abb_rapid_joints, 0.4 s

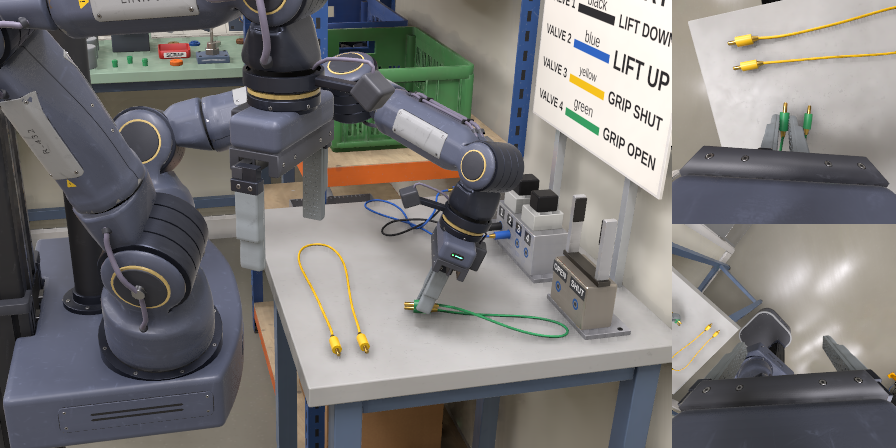R joints 18 -26 -10 97 -22 98 4, 182 -432 329, 0 0 -100, -60 -80 0, 110. L joints -12 79 53 62 -54 96 -132, 440 -102 45, -33 10 -94, 30 95 -1, 13. Torso joints 538. Base. Camera 66 -1150 663, 20 89 -41, 98 -22 1
T_ROB_R: MoveAbsJ [18.3,-25.7,-10.0,97.1,-22.3,98.0,4.1], vmax, fine, tool0;
T_ROB_R: g_MoveTo 110.0;
T_ROB_L: MoveAbsJ [-11.7,78.7,53.3,62.1,-54.1,95.9,-132.0], vmax, fine, tool0;
T_ROB_L: g_MoveTo 12.6;
Set_torso [537.6];
Set_base [0.0,0.0,0.0];

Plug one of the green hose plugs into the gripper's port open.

T_ROB_R: MoveAbsJ [18.3,-25.7,-9.9,96.9,-22.3,98.1,4.1], vmax, fine, tool0;
T_ROB_L: MoveAbsJ [-9.3,74.9,54.2,60.9,-48.9,92.9,-111.4], vmax, fine, tool0;
T_ROB_L: g_MoveTo 0.0;
Set_torso [536.5];
Set_base [0.1,0.0,0.0];
